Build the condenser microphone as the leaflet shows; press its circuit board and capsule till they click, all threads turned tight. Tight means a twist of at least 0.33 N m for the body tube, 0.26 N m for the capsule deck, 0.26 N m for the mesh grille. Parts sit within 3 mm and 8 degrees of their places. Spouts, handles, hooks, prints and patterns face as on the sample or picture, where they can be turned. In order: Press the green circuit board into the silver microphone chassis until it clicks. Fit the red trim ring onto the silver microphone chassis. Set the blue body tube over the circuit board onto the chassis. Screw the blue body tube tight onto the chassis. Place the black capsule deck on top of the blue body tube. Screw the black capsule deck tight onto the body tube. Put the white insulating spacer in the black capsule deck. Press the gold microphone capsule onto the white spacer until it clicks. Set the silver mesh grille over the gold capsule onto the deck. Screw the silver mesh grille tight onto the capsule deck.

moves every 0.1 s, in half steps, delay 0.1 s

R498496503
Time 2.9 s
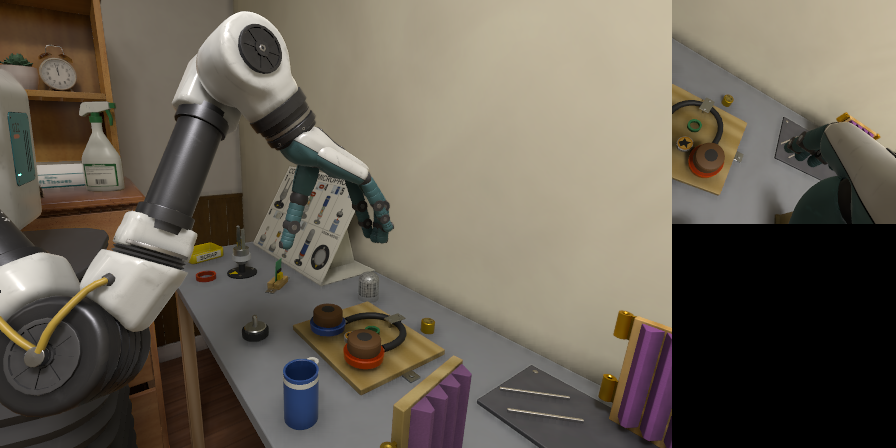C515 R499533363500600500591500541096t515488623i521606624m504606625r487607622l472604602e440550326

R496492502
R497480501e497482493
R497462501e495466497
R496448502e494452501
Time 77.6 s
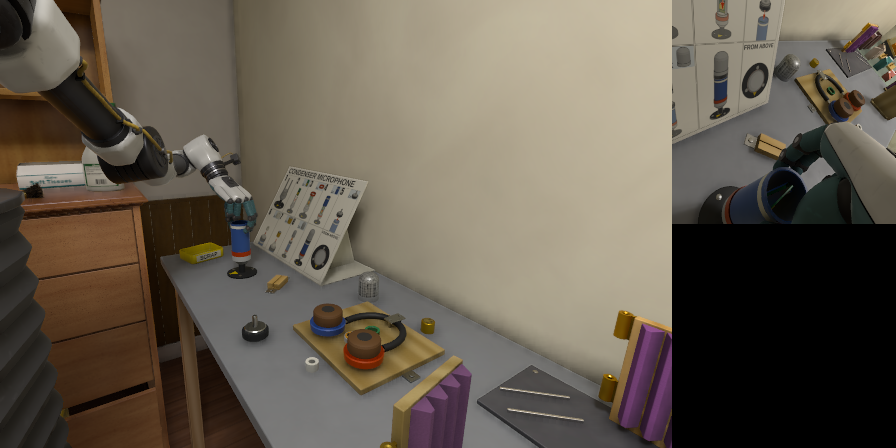C515 R435565489500600500587500451042t515518624i524574626m506575626r490543556l478542550e406513420

R496494495500494500500t500507499i500495499m500495499
R496494495500488500500t499500500i500499500m500499500
R496494495500474500500t500498500i500502500m500502500
R497496498500456500500t499496500i499504500m500504500
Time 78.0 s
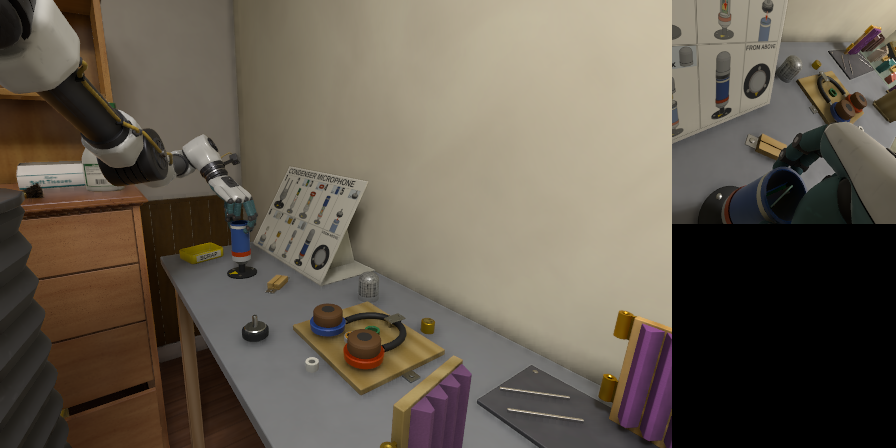C515 R435565489500600500588500453043t516517624i524575626m506575626r490543556l478542550e406515419

R498496499500432500500t499495500i499505500m500506500r500499502l500499501
R498496499500414500500t499497500i500504500m500505499r501496503l501497503
R501496496500402500500m500502499r500499505l500499504
R501498496500394500500i500500499r500499504l500499503
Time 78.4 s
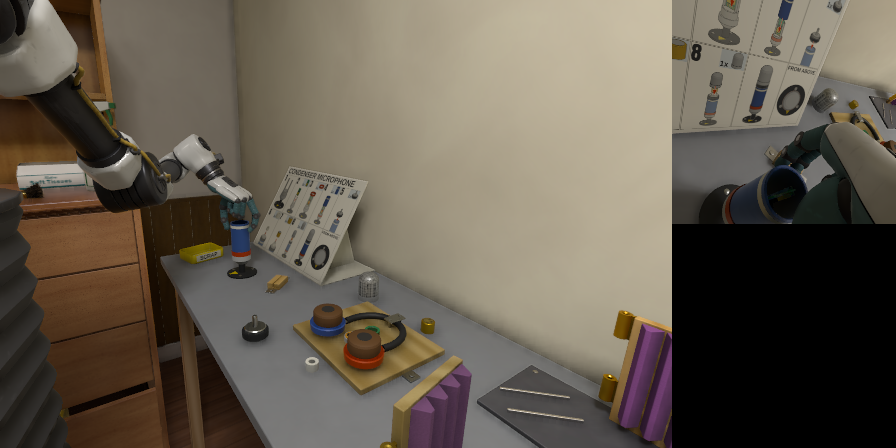C515 R435565489500600500599500487052t515513624i524580626m506581626r490542557l478541551e410526409

R499498497500388500500i500499500m500499500r500500507l501499506
R499496497500388500500r500499505l501499504
R499496497500390500500r500500504l501500504
R498496499500390500500
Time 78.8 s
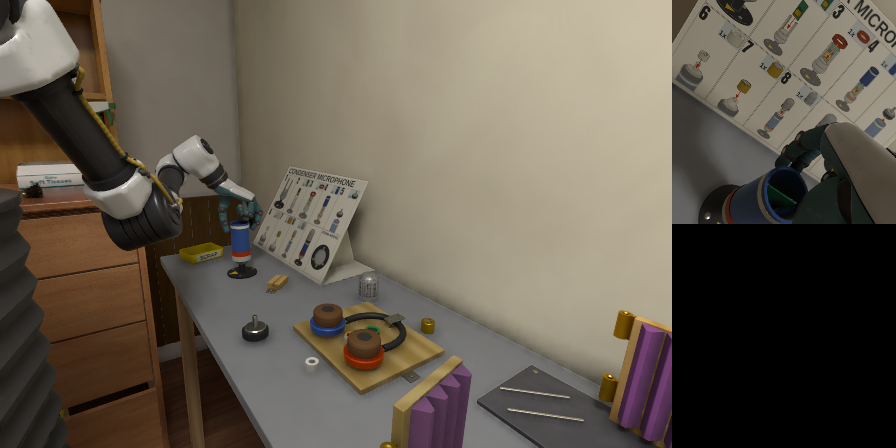C515 R435565488500600500576500565054t515512624i524580626m506581625r490540564l479539558e423536394

R498496499500390500500r500500501l500500501
R498496499502390501500
R498496499501394503500
R498496499499398502500
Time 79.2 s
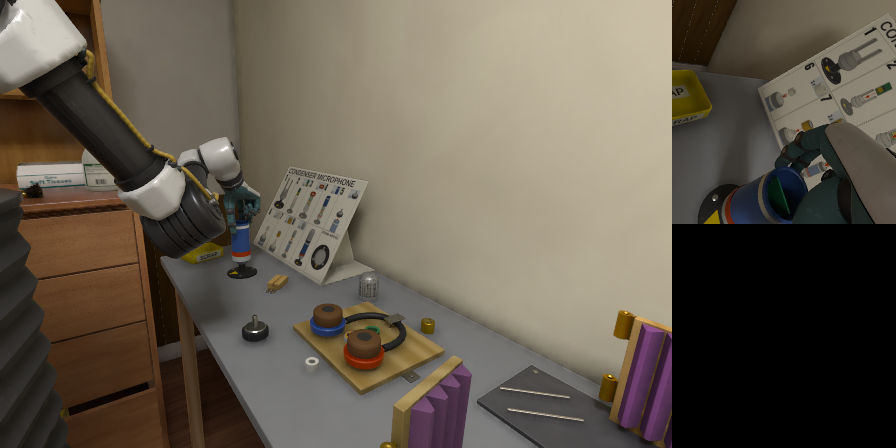C515 R435565488501600500509500600053t515512624i524580626m506581625r490540566l479539559e444533386

R500496500499402502500
R500496500499406502500
R500494500499410502500
R500494500499410502500
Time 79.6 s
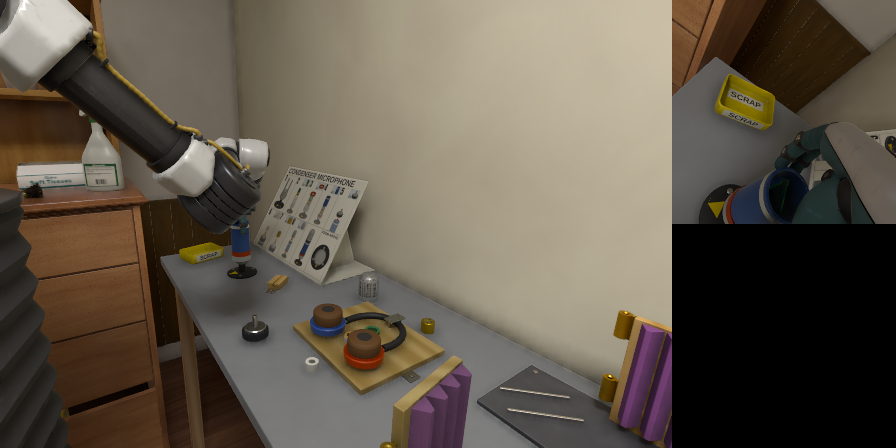C515 R435566488501600500443501582053t515512624i524580626m506581625r490540566l478539559e455523390

R500496500499410502500
R498496499499412502500
R498496499500418500500
R497494498500432500500
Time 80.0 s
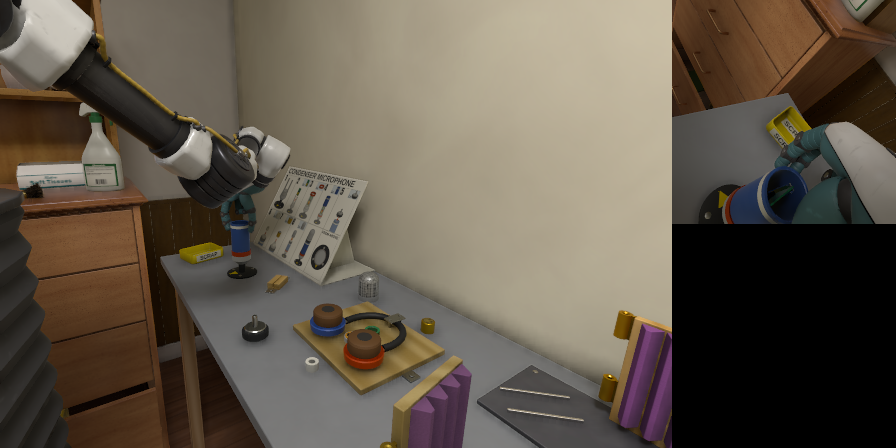C515 R435566489500600500406500533053t515512624i524580626m506581625r490540566l478539559e447516405

R498494496500448500500
R499494494500468500500
hold
R499496494
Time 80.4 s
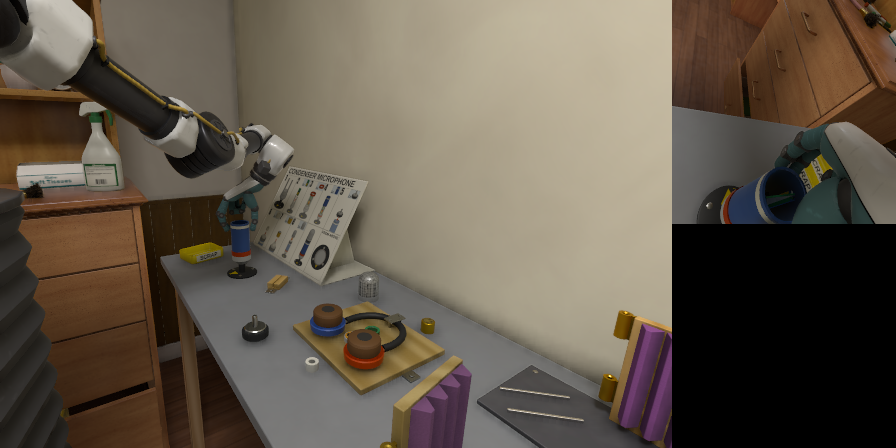C515 R435565489500600500400500497053t515512624i524580626m506581625r490540566l478539559e437507418

hold
hold
R498496496500504500500t500505500i500495500m500495500
R498496496500510500500
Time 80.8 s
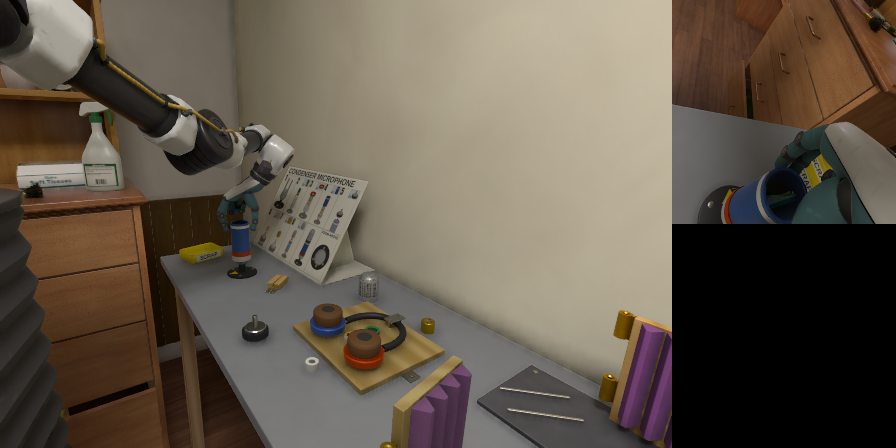C515 R435565489500600500400500494053t515512624i524580626m506581625r490540566l478539559e436507418

R498496496501526498500t500505500i500495500m500495500
R498496496501544498500t500499500i500494500m500495500
R499496494500564500500t500499500i500499500m500495500
R501494496500578500500t501503500i499497500m500499500
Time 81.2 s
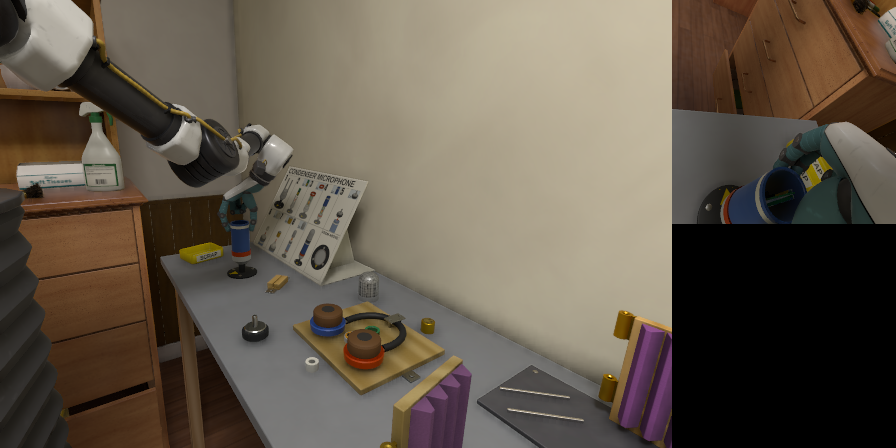C515 R435565489501600500401501512045t514515625i524575626m506575625r490540566l478539559e442513412

R501496496500588500500t502521496i498490497m500492497r500500498l501500499
R499496497502592501500t503536490i498481495m499484494r500500497l501500497
R499496497503594499500t504542486i498477494m499479492
R498496499503594499500t505540486r500500497l501500497
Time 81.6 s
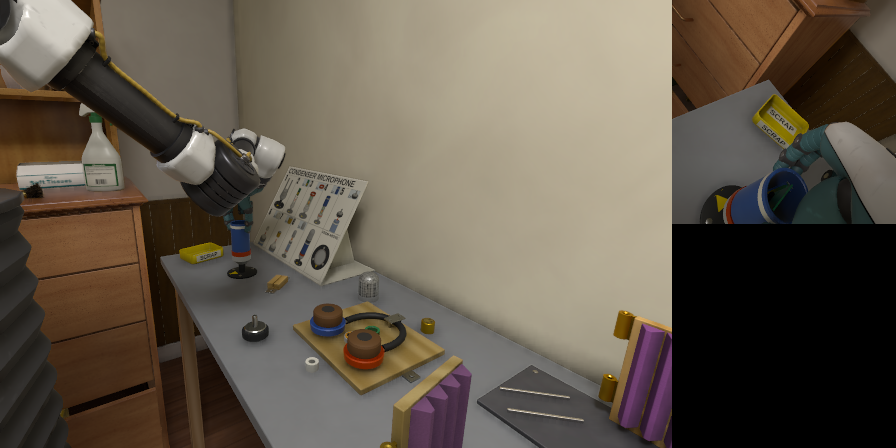C515 R435565488500600499423501564042t514518624i524574625m506575625r490540565l479539558e453520396

R498494499503594499500t505541486i497476494m499477492r500500497l501500498
R498494499503598499500i496476493l500500498
R498496499501602498500r500500497l500500498
R499496497501600498500
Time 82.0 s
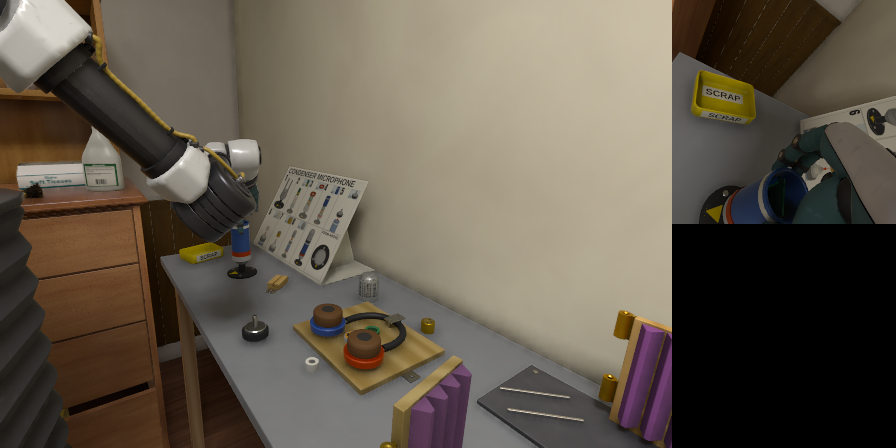C515 R435565488500600500479500598041t513518624i525573626m505574625r490540561l479539555e451528386

R499494497501594498500t506541485r500501497l500501498
R502494497499584497500
R503496495499574497500
R504494493499562497500t512541485i497478493m500476490r500501498l500501499
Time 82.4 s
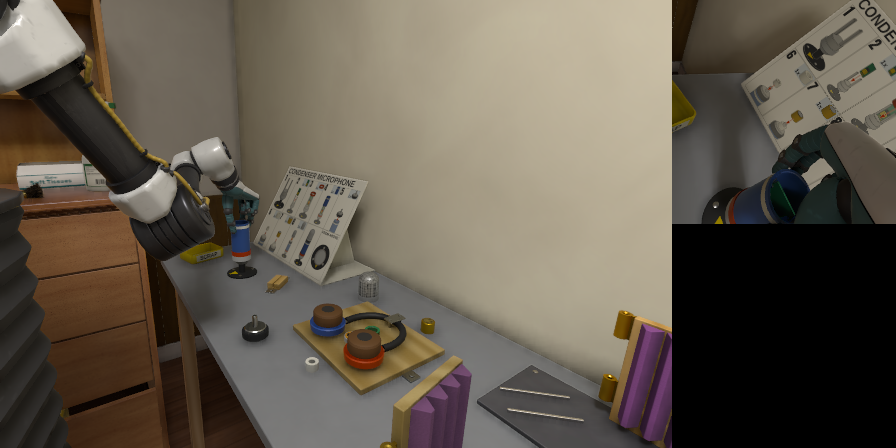C515 R434565489499600501541500591040t509519624i524572626m506575626r490541558l479540553e435536388

R503494492498554499500
R502494494498542499500
R499494494498530499500t505540485i496476493m499477491r499501499l500501499
R499494494499518497500
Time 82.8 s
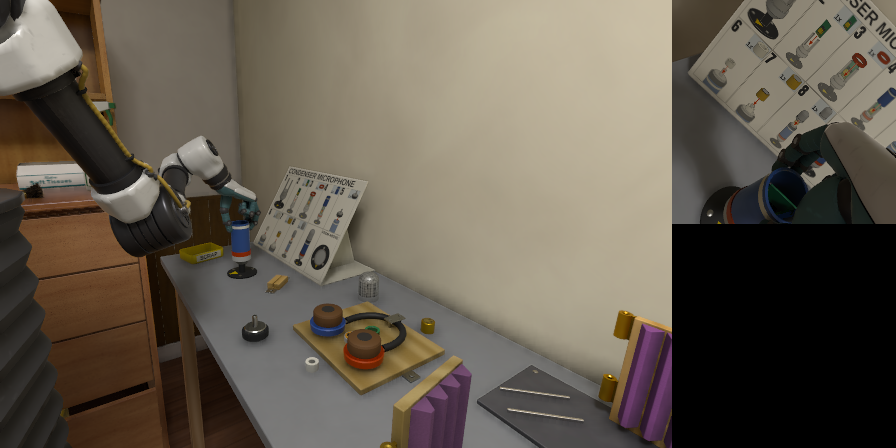C515 R435565489499600501570500572040t515519624i525573626m507575626r490541557l478541552e425537392

hold
hold
R500494493498514499500
R500496493498528499500
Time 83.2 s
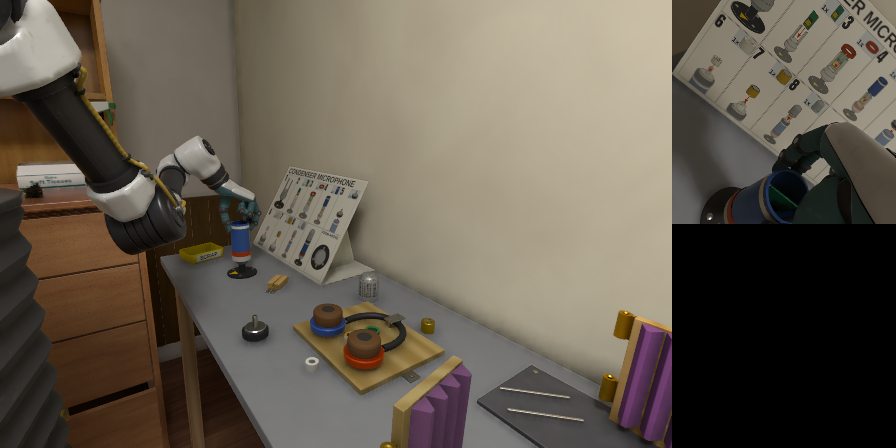C515 R435565489500600501576500564040t514519624i524573626m506575626r490542556l478542551e423536393

R499496494498546499500
R500496493498558499500
R500496493498562499500
R500496493497558498500
